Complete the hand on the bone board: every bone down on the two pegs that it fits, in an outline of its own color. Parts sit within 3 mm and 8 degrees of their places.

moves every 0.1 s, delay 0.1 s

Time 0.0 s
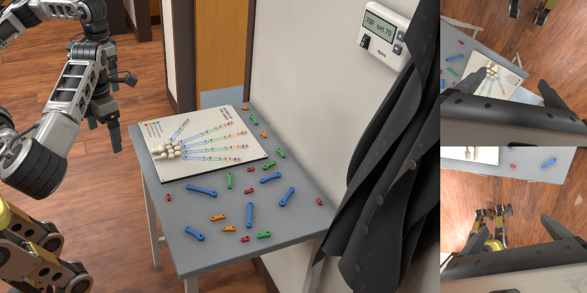C539 R431658448500600500566500425110e423620378 L416659516500600500434500575110e357619554

hold
B500500497
B500500490
B500500480
R500500499 B500500470
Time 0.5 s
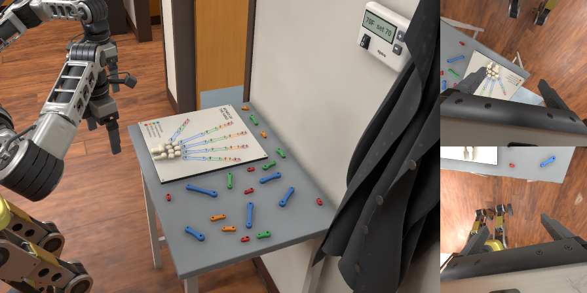C539 R431658445500600500564500423110e421620376 L418659514500600500437500577110e360619554

L500500499 B500500461
B500500453
B500500445
R500500499 B500500438
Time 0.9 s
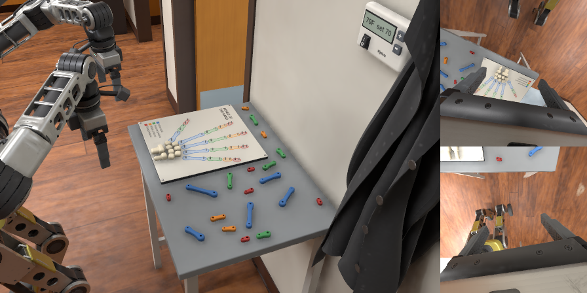C539 R427658432500600500552500415110e408620364 L424659501500600500448500585110e372619549

L501500499 B500500432
B500500427
B500500423
B500500421
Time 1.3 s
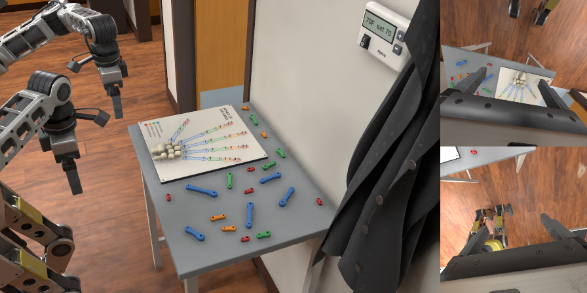C539 R418658411500600500532500405110e384620349 L431659479500600500468500595110e390619537

B500500421
B500500421
B500500422
B500500424
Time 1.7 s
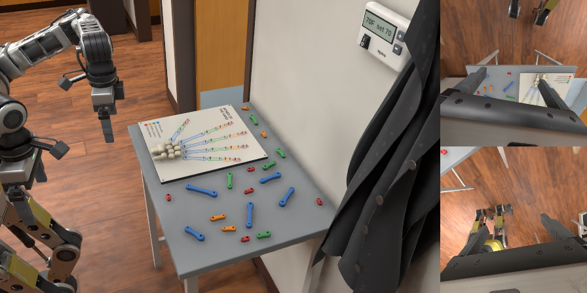C539 R403658392500600501509501400110e356621340 L432659455500600500492500600110e407619521

B500500429
B500500434
B500500440
B500500447
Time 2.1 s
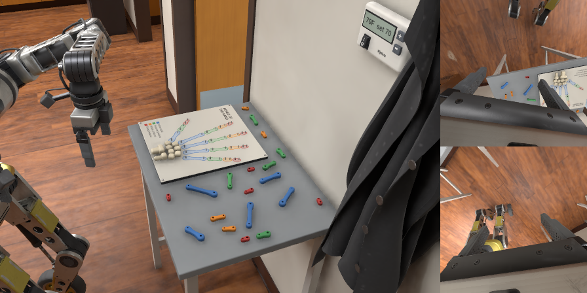C539 R387658378500600501488501401110e330621338 L428659435500600500512500599110e417619504

L500500501 B500500455
B500500464
B500500474
R501500501 B500500483
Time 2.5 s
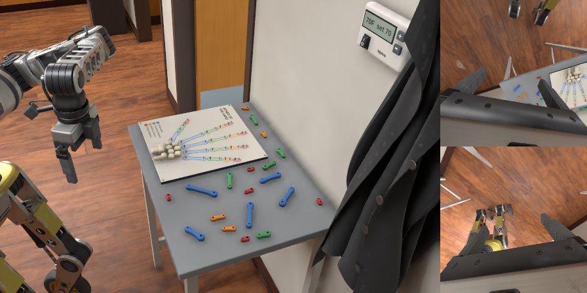C539 R377658373500600501477501403110e316620339 L425659424500600500523500597110e421619494

L501500501
B506500499
B519500501
B533500501
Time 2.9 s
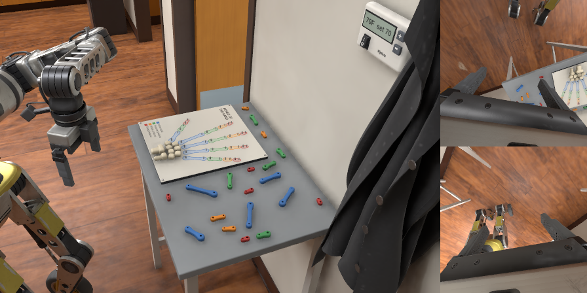C539 R379658372501600500476500403110e318620338 L427658422500600500525500597110e425619492

B545500501
B554500501
L500500500 B559500501
B561500501
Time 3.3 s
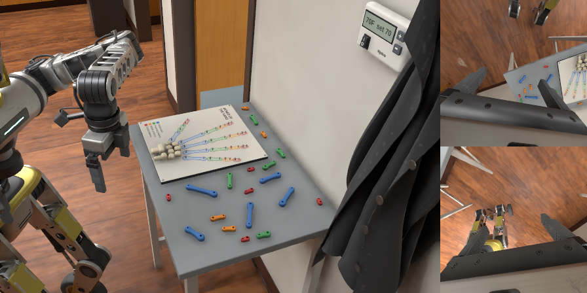C539 R402658366500600500476500403110e340620333 L449659417500600500524500597110e447619487

B559500501
R500500500 B553500501
B543500501
B532500501
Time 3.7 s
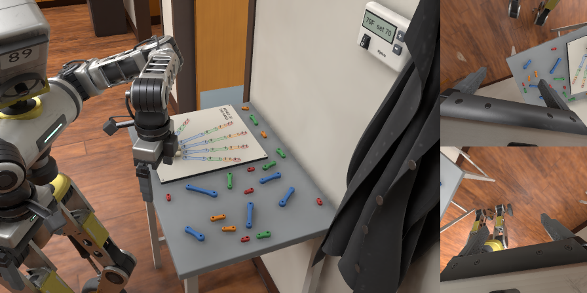C539 R425659360500600501476500403110e363620327 L473659411500600500524500597110e469619482

B518500501
hold
hold
hold
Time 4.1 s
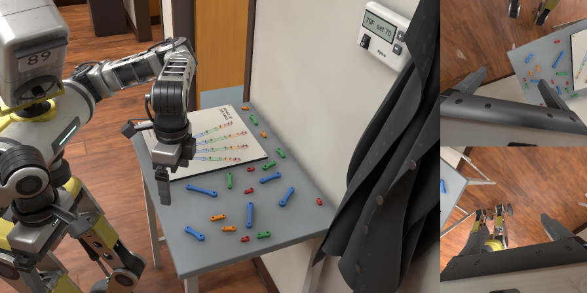C539 R429658359500600500477500403110e368620326 L477659411500600500524500597110e474619481

hold
hold
hold
hold
L502504502500499500500
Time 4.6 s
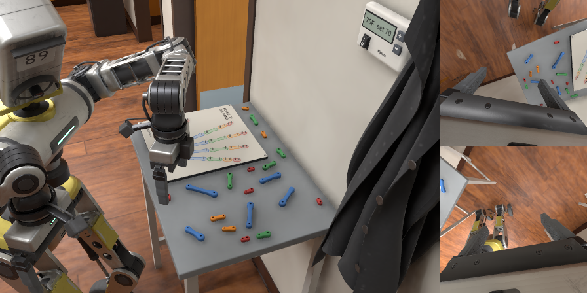C539 R429658359500600500477500403110e368620326 L476659411500600500524500597110e474619481

L504510506500497500500
L509522514500494500500
L514533521500492500460
L518541526500490500460
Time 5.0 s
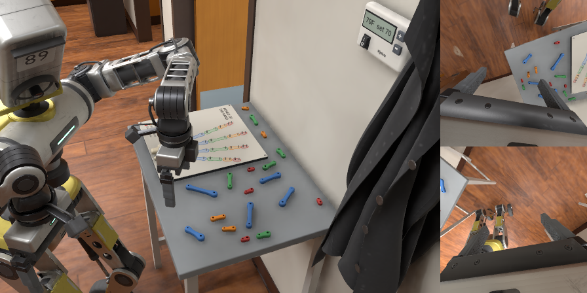C539 R429658359500600501477501403110e368620326 L480668416500600500516500599098e477624487

L520545527500488500460
L520547528500488500460
L520547529500488500468
L520546529500488500500
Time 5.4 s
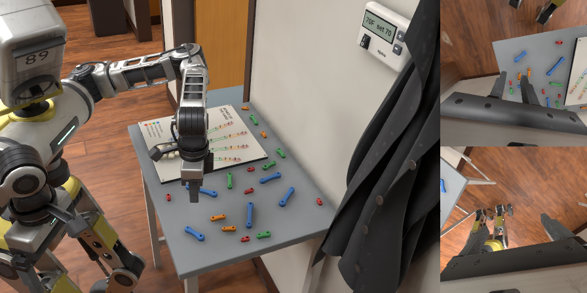C539 R429658359500600501477501403110e368620326 L489688429500600500498500600027e481634500

L519546529500488500500e503519525
L519546528500488500500
L519544527500488500500
L517540524500490500500
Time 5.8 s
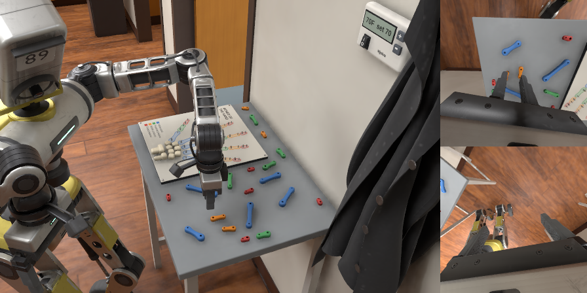C539 R429658359500600500477500403110e368620326 L497708441500600500480500598027e482643511

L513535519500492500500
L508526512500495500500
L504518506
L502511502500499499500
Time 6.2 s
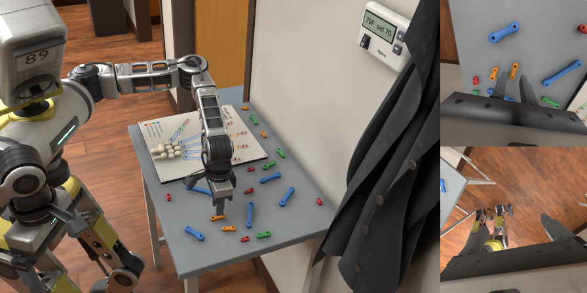C539 R429658359500600500477500403110e368620326 L501720447500600500472500596027e482649515

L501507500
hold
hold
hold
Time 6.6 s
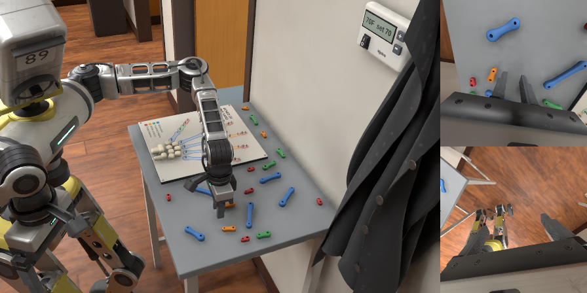C539 R429658359500600500477500403110e368620326 L501722447500600500471500596027e482650514

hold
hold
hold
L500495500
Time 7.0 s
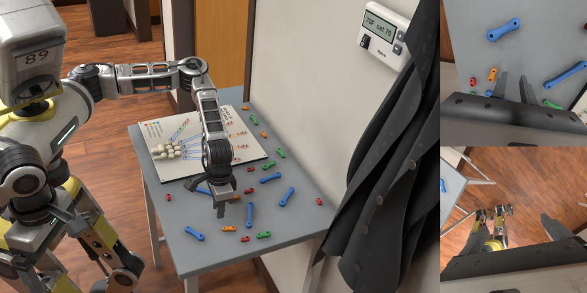C539 R429658359500600500477500403110e368620326 L501722447500600500471500596027e482650514

L500490501
L502489505500499500500
L506492511500498500500
L513495522500496501500
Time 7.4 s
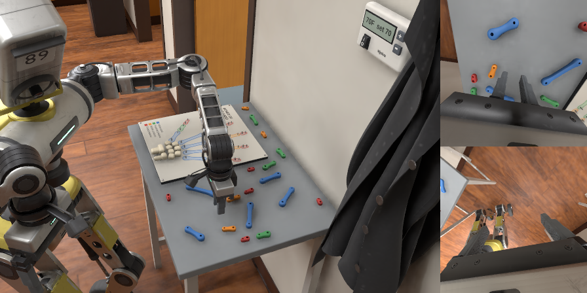C539 R429658359500600500477500403110e368620326 L502718449500600500470500595027e481648517

L520498533500494501500
L522501536500494500500
L519505532500495500500
L512508521500496500500
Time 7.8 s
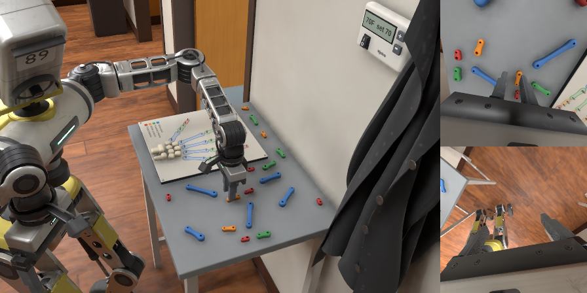C539 R429658360500600500477500403110e368620326 L511718463500600500462500592027e479649526

L506509511
L503508504
L501506501
hold
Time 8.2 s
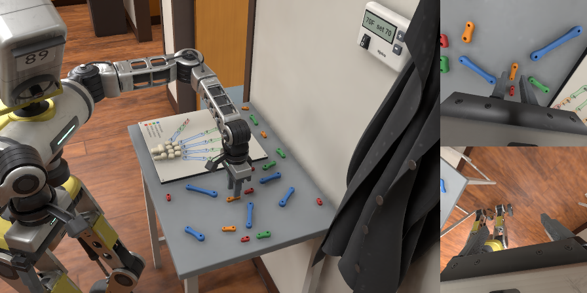C539 R429658359500600500477500403110e368620326 L513722466500600500460500592027e478650528

hold
hold
hold
L500507499
L500513499e502502496
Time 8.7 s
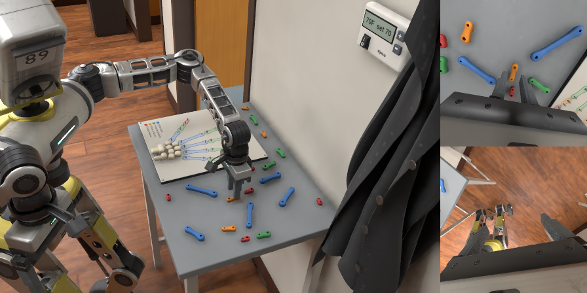C539 R429658359500600500477500403110e368620326 L513723466500600500460500592027e478651527

L500515500
L500513500
L499509500
L500505500
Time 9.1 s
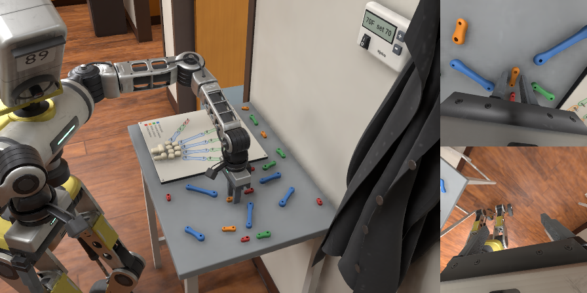C539 R429658359500600500477500403110e368620326 L512728466500600500460500592027e479652526

hold
L500500500
L500500500501500500474
hold
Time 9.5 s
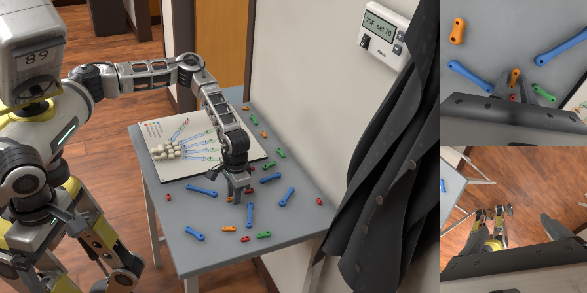C539 R429658359500600500477500403110e368620326 L513729466500600500460500592012e479653526

L500500500
hold
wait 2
L500487500
L500474501
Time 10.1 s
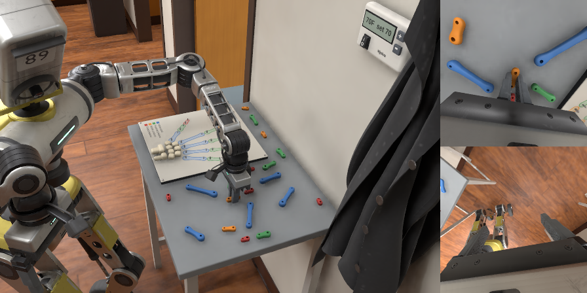C539 R429658359500600500477500403110e368620326 L512728466500600501460499592010e479652526

L500474505
L500481512
L500489528
L501494543
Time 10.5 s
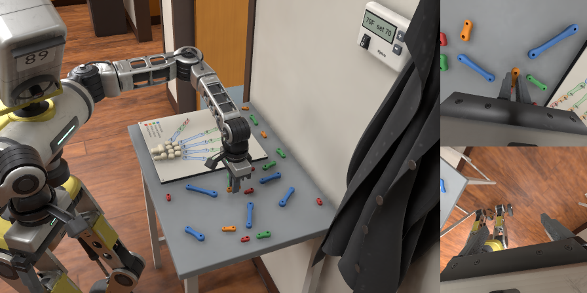C539 R429658359500600500477500403110e368620326 L513718470500600501460499592010e476648532

L502498554
L502499558500501500500
L502500560
L501500560
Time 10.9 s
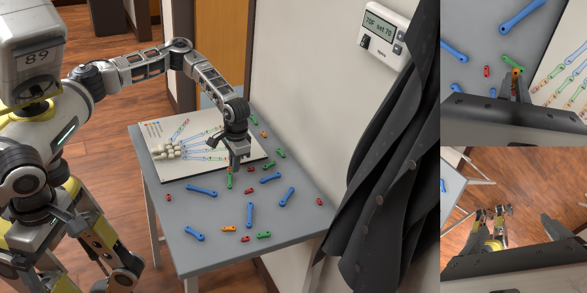C539 R429658359500600501477501403110e368620326 L513717494500600500461500592010e465649549

L502500560e472499528
L502500560e474500524
L502500559500501500500e474502521
L501501558e477501517
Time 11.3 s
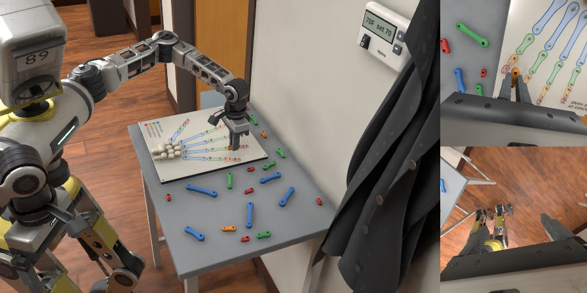C539 R429658359500600501477501403110e368620326 L514717520500600500461500592010e453649560

L501503550
L501505539
L501508525
L501509513
